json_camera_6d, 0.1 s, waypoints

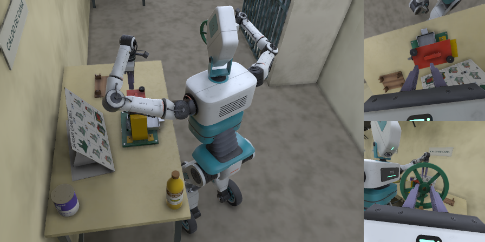R 183 -522 1990, -73 48 -48, -68 -56 48, 37. L -262 -193 1750, -4 68 73, 5 74 -68, 39. Base. Camera 2251, 4 -68 -73
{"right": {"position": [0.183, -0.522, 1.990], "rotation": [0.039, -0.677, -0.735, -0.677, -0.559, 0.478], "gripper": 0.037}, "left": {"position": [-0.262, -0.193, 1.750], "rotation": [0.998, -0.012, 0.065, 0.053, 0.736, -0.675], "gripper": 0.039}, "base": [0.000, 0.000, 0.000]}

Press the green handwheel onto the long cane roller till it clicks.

{"right": {"position": [0.183, -0.523, 1.989], "rotation": [0.034, -0.682, -0.731, -0.677, -0.554, 0.485], "gripper": 0.029}, "left": {"position": [-0.263, -0.192, 1.750], "rotation": [0.998, -0.006, 0.055, 0.042, 0.736, -0.676], "gripper": 0.039}, "base": [0.000, 0.000, 0.152]}
